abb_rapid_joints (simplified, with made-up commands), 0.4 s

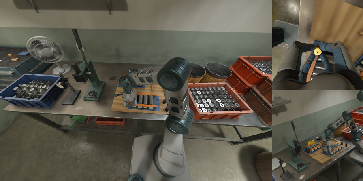R joints 15 -72 17 115 0 48 87, 408 252 900, 0 0 -100, 87 -49 0, 31, tips 0 -25 157, 25 0 157, 0 25 157, -25 0 157. Torso joints 576. Base. Head 4 50. Camera 16 169 1544, 64 5 -77, 8 -100 0
MoveAbsJ [14.7,-72.4,17.3,115.0,0.3,47.7,87.0], v10, fine, tool0;
g_MoveTo 30.7;
Set_thumb [0.0,-24.7,157.0];
Set_index [25.0,0.0,156.9];
Set_middle [0.0,25.0,157.5];
Set_ring [-25.2,0.0,157.4];
Set_torso [576.5];
Set_base [0.0,0.0,0.0];
Set_head [4.5,50.4];

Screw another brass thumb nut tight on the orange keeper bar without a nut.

MoveAbsJ [18.0,-76.2,18.8,112.5,0.2,48.5,31.8], v40, fine, tool0;
g_MoveTo 31.1;
Set_thumb [0.0,-24.5,156.9];
Set_index [25.1,0.0,157.8];
Set_middle [0.0,24.6,157.4];
Set_ring [-25.1,0.0,157.4];
